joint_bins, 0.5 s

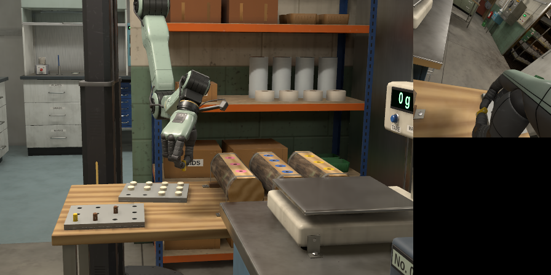R joints 70 22 92 -26 -86 40, 224 -603 933, -1 0 -100, -42 -91 0, 1, tips 22 40 129, 25 67 131, 8 53 78, -14 50 69. Torso joints 705. Base. Camera 294 -2102 1302, 0 98 -18, 100 0 1

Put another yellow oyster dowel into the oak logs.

90 128 139 128 120 124 0 128 128 128 128 128 128 128 128 128 128 128 128 128 128 128 128
